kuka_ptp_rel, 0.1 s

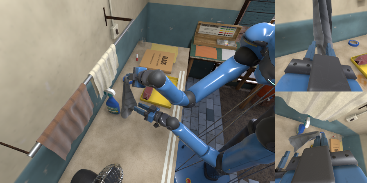R joints -36 49 95 -56 -106 -25, 650 -20 1315, 70 -48 -53, 9 -67 74, 6. L joints -21 -3 117 -5 -28 -11, 591 27 1120, 94 -32 -7, -33 -90 -28, 38. Torso joints 742. Base. Camera 456 525 1845, 18 -64 -75, -97 -25 -1

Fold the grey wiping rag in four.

R: GRIP(0.0)
L: PTP_REL {A1 0.22, A2 0.74, A3 -0.95, A4 0.43, A5 0.23, A6 -0.39}
L: GRIP(33.5)
